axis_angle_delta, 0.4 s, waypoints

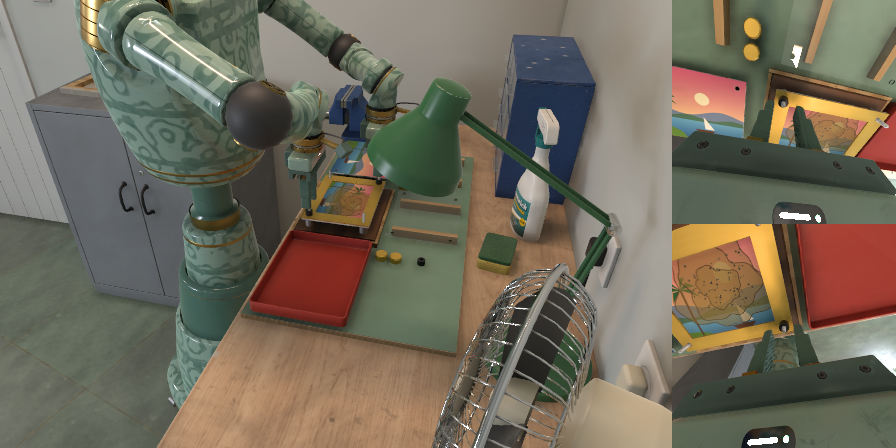R 280 -80 976, -2 0 -100, 0 -100 0, 28. L 400 92 977, 0 -1 -100, 0 -100 1, 28. Base. Camera 584 -968 1534, -22 80 -56, 97 26 -1

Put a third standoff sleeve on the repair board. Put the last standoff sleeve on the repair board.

right position: -0.1 0.0 -2.6
left position: 0.0 0.0 -2.8; rotation: 0.99 0.10 0.05 0.1
base: 0.0 0.0 0.0
